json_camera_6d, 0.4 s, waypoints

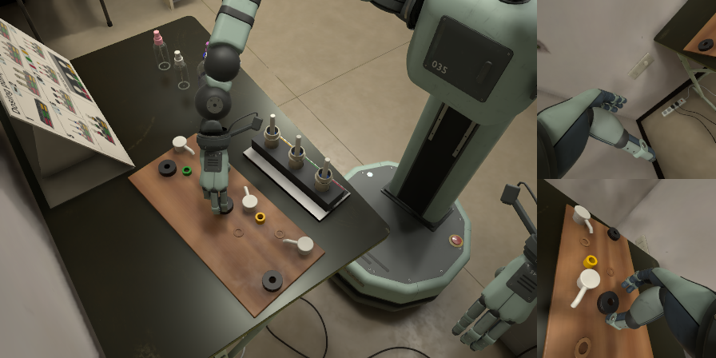R -97 34 908, -2 55 83, -3 83 -55, 50, tips 12 8 105, 20 70 105, 5 71 105, -8 33 55. L 302 184 619, -1 56 83, 73 -57 39, 81, tips 13 10 103, 18 -89 104, 3 -89 105, -11 -90 102. Base. Camera 827, 1 -56 -83
{"right": {"position": [-0.097, 0.034, 0.908], "rotation": [0.999, 0.033, -0.003, -0.030, 0.832, -0.554], "gripper": 0.050, "thumb": [0.012, 0.008, 0.105], "index": [0.020, 0.070, 0.105], "middle": [0.005, 0.071, 0.105], "ring": [-0.008, 0.033, 0.055]}, "left": {"position": [0.302, 0.184, 0.619], "rotation": [-0.688, -0.607, 0.398, 0.726, -0.565, 0.392], "gripper": 0.081, "thumb": [0.013, 0.010, 0.103], "index": [0.018, -0.089, 0.104], "middle": [0.003, -0.089, 0.105], "ring": [-0.011, -0.090, 0.102]}, "base": [0.000, 0.000, 0.000]}

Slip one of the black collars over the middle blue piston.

{"right": {"position": [-0.097, 0.053, 0.932], "rotation": [0.999, 0.034, -0.003, -0.030, 0.832, -0.554], "gripper": 0.050, "thumb": [0.012, 0.008, 0.105], "index": [0.020, 0.070, 0.105], "middle": [0.005, 0.070, 0.105], "ring": [-0.008, 0.033, 0.055]}, "left": {"position": [0.302, 0.184, 0.619], "rotation": [-0.688, -0.607, 0.398, 0.726, -0.565, 0.393], "gripper": 0.081, "thumb": [0.013, 0.010, 0.103], "index": [0.018, -0.089, 0.104], "middle": [0.003, -0.089, 0.105], "ring": [-0.011, -0.090, 0.102]}, "base": [0.000, 0.000, 0.000]}
